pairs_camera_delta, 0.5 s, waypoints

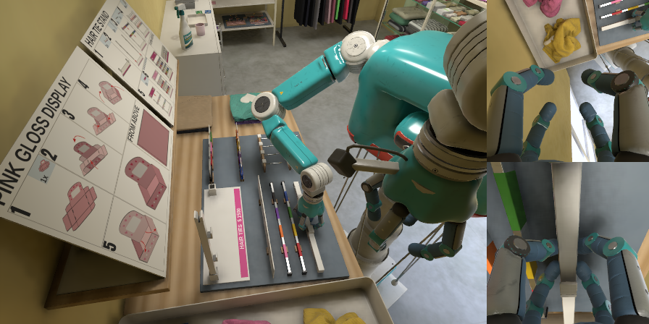R 216 205 931, 3 76 65, 76 40 -51, 23, tips 0 -18 120, 18 0 121, 0 19 121, -18 0 121. L 188 84 341, 3 69 72, -57 -58 58, 42, tips 0 28 123, 28 0 123, 0 -28 123, -28 0 123. Base. Camera 861, -3 -69 -72

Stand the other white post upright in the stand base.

R: position x=-42 y=-70 z=-45 rotation rx=+0.1 ry=-18.6 rz=+0.0 grip=-15 thumb thumb_x=+0 thumb_y=+19 thumb_z=-12 index index_x=-30 index_y=+1 index_z=-21 middle middle_x=+0 middle_y=-31 middle_z=-22 ring ring_x=+31 ring_y=+1 ring_z=-22 | L: position x=+0 y=+0 z=+0 rotation rx=+0.0 ry=+0.0 rz=+0.0 grip=-1 index index_x=+1 index_y=+0 index_z=+0 middle middle_x=+0 middle_y=-1 middle_z=+0 ring ring_x=-1 ring_y=+0 ring_z=+0 | base forward=+0 left=+0 turn_left=+0.0
